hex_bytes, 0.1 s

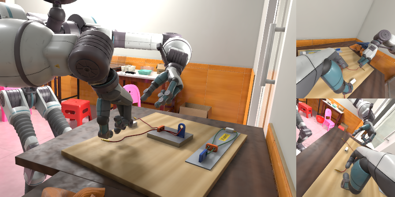R -77 260 612, 0 100 0, 48 0 87, 8, tips 24 38 133, 26 78 136, 9 54 92. L 27 198 797, -65 63 -41, -55 -2 84, 42, tips 22 -14 153, 22 -99 155, 8 -55 93. Base. Camera 1078, 1 24 97, 100 -6 0

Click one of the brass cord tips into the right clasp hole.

800800800800800800EED80080080080080080080080080081B81D84279A82984FC2680C7D280080D82C800800800800800800800
